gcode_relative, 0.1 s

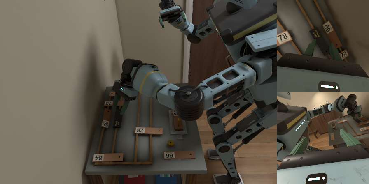R 370 -215 271, -14 98 -15, 98 11 -19, 110. L 653 240 61, 39 31 -87, 74 -67 9, 46. Base. Camera 467 990 754, 9 -78 -62, -100 -5 -9

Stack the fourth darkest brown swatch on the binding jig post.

T2 G91 G1 X7.2 Y-2.2 Z-0.6 A-0.5 B0.2 C4.5 S45.9
